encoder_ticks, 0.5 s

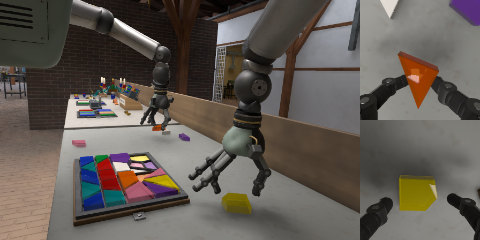R joints 92 45 -116 109 -66 -4 2, 457 -231 49, -4 2 -100, -87 49 4, 74, tips 0 -47 145, 23 98 133, 0 45 147, -23 103 129. L joints 98 46 -123 89 -63 5 -118, 553 340 66, 0 2 -100, 32 -95 -2, 27, tips 0 23 145, 23 -89 139, 0 -21 146, -23 -91 139. Torso joints 849. Base. Camera 69 -568 298, 54 82 -19, 84 -54 5
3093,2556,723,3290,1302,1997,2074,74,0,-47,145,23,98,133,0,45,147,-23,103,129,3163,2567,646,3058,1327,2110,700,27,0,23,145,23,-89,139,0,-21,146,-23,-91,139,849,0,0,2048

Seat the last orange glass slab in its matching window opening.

3093,2555,723,3289,1302,1997,2073,75,0,-47,145,23,102,130,0,45,147,-23,104,129,3099,2592,789,3256,1270,2035,1421,11,0,13,142,23,-79,144,0,-6,141,-23,-80,144,849,0,0,2048
